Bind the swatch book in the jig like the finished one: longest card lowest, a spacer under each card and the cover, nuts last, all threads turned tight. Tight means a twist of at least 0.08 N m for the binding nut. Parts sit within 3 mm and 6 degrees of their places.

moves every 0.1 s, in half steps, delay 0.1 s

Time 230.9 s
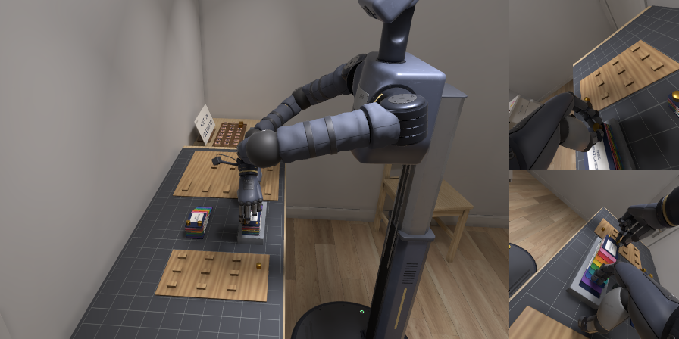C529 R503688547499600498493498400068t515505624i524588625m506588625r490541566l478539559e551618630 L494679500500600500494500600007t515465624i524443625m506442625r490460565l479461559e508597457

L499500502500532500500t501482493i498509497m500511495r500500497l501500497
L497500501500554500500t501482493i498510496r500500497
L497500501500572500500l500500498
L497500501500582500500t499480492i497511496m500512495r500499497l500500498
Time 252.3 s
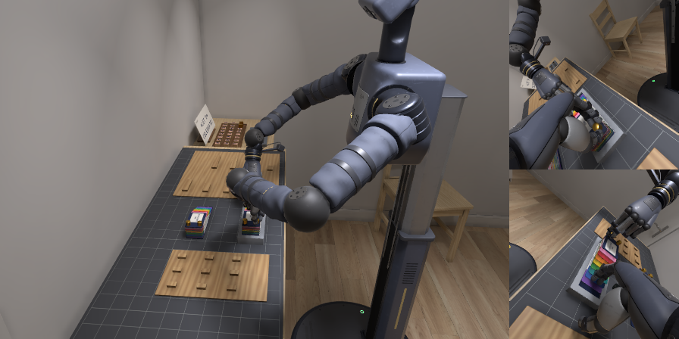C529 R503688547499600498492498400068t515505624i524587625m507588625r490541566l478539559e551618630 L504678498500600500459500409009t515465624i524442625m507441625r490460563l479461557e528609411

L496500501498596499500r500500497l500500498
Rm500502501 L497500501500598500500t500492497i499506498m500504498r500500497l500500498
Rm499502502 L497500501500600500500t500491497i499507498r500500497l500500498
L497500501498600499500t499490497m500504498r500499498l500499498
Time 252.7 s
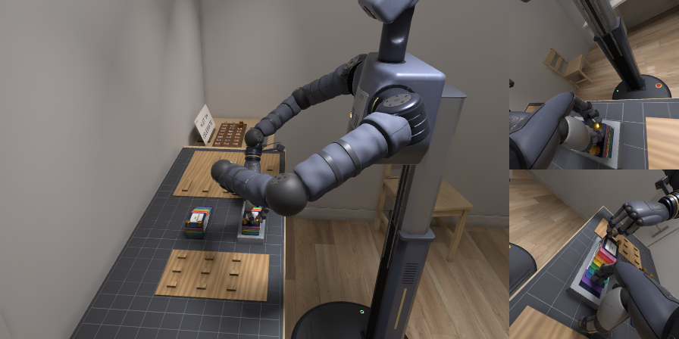C529 R503688548499600498492498400068t515505624i524587625m507588625r490541566l478539559e551618630 L504678499500600500410500456009t516465624i524441626m506441625r491461560l479461554e519609427

L497500501497598501500l500499498
L497500501499598502500r499499499
Rm500502501 L497502501500600500500
L497500501497600501500t500490497r499499499l500499499
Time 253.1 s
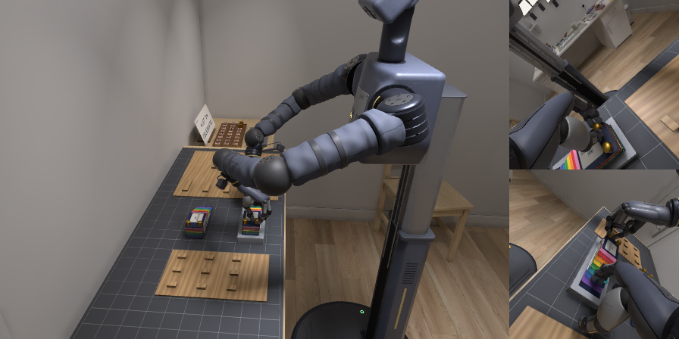C529 R503688547499600498493498400068t515505624i524587625m506588626r490541566l478539559e551618630 L504678499500600501404500529008t515465624i524442626m506441625r490460558l479460552e512606443

L497500501497600501500
L497500501499598502500
L497500501500598500500r500498499l500499499
Rm500501501 L499500502500598500500
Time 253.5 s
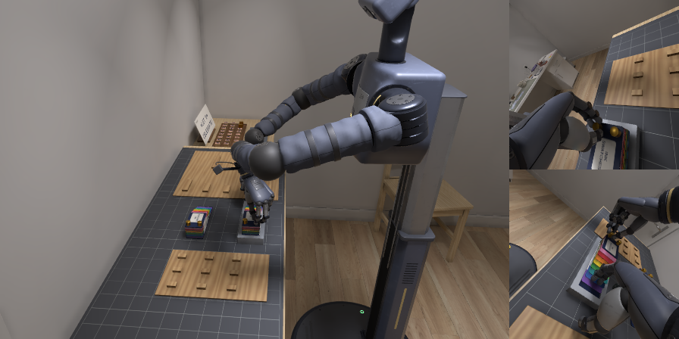C529 R503688548499600498493498400068t515505624i524587625m506589625r490541566l478539559e551618630 L504678499500600500450500587008t515464624i524442626m506441625r490459557l478459551e510602452

L499500502500598500500
L499502502500598500500
L499502502500598500500
L499500502500598500500
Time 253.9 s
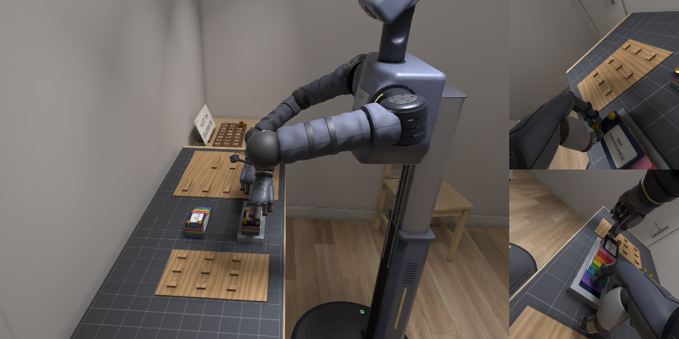C529 R503688547499600498492498400068t515505624i524587625m506588625r490541566l478539559e551618630 L504678499500600500523500597008t515464624i524442626m506441625r490457556l478458551e508595454

L500500500500598500500e501484460
L500500500500596500500e506500437
L498500499500596500500
L498500499500598500500
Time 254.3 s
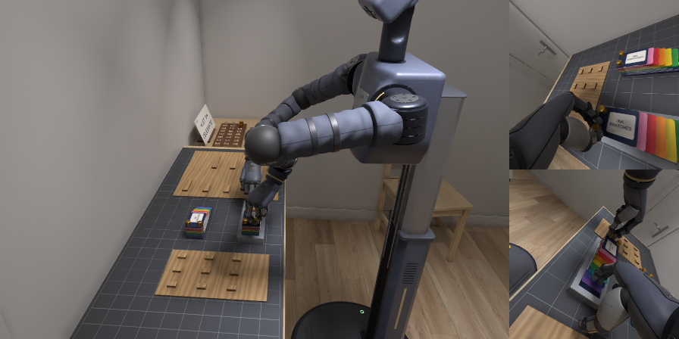C529 R503688548499600498493498400068t515505624i524587625m506589625r490541566l478539559e551618630 L504678499500600500583500555008t515464624i524443625m506440625r490457556l478458551e508590446

L500500500500590500500
L500500500500576500500e515482437
Rm501501501 L498500499502552501500e520508435
L498500499502524501500
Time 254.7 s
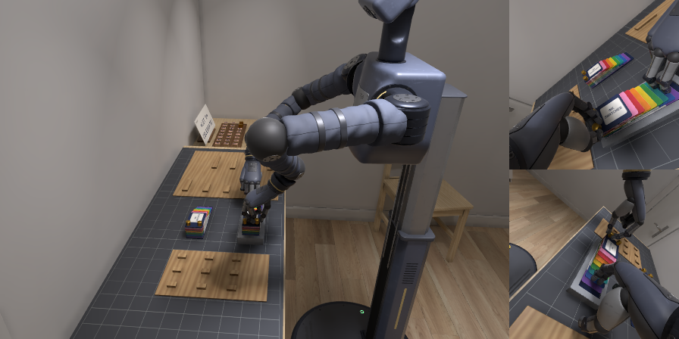C529 R503688548499600498493498400068t515505624i524587625m506588625r490541566l478539559e551618630 L505678499500600499600500491008t515464624i524444625m506440625r490457556l478458551e509582435

hold
Rm500502501
hold
Lt500495498i499503499m500503499
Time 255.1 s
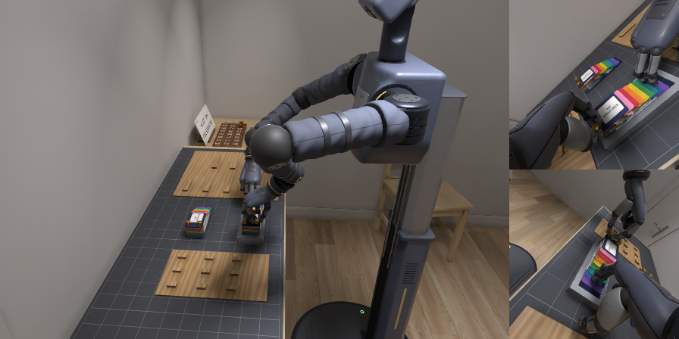C529 R503688547499600498492498400068t515505624i524587625m507588625r490541566l478539559e551618630 L505678499500600500598500480008t515464624i524444625m506441625r490457556l478458551e511583431

Lt501500500i500499500m501500500
Lt500501500i500498500m500498500
Lt500502500i500497500m500497500
Lt500503500i500496500m500495500
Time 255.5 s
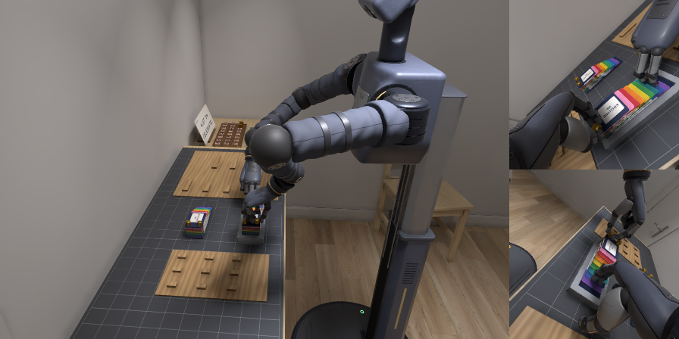C529 R503688547499600498492498400067t515505624i524587625m506588625r490541566l478539559e551618630 L504678499500600500598500481010t516466624i524442625m506440625r490457556l478458551e511583431

Lt500504500i500494500m500494501r500501502l500501501
Lm500493501r500502504l501503503
Lt500502500m500493501r500501503l500501504
Lm501494501r500501506l500501503
